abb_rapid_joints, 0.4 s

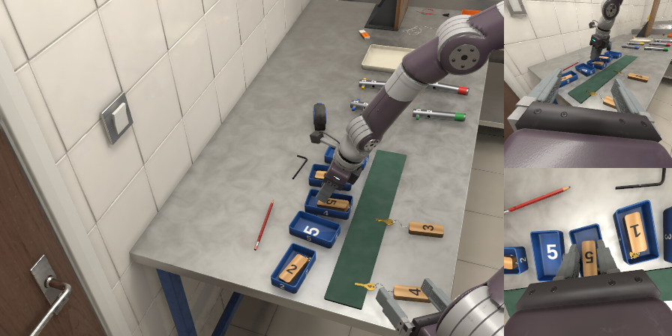R joints -4 33 77 40 -34 9 -134, 540 -173 59, 39 -6 -92, -15 -99 0, 35. L joints 46 68 36 102 -96 -83 138, 339 159 145, 60 -80 -7, -78 -56 -28, 94. Torso joints 861. Camera 400 775 993, 24 -71 -66, -96 -25 -9
T_ROB_R: MoveAbsJ [-4.2,33.3,76.5,39.8,-34.4,9.1,-134.0], vmax, fine, tool0;
T_ROB_R: g_MoveTo 34.8;
T_ROB_L: MoveAbsJ [45.6,68.4,35.9,101.6,-96.3,-82.5,138.1], vmax, fine, tool0;
T_ROB_L: g_MoveTo 94.0;
Set_torso [861.2];

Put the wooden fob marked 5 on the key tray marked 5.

T_ROB_R: MoveAbsJ [-4.2,38.5,77.2,34.7,-36.6,8.4,-132.2], vmax, fine, tool0;
